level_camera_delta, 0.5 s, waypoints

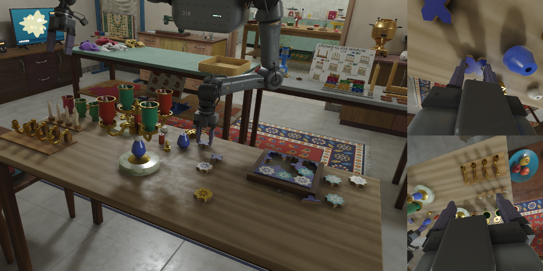R -549 248 1256, -13 95 -28, -86 3 51, 94. L 36 576 1192, 0 100 0, -96 0 27, 44. Base. Camera 605, 2 42 91, 100 -6 0

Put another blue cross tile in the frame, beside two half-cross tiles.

R500500500 L564459466497486500495 B500500500
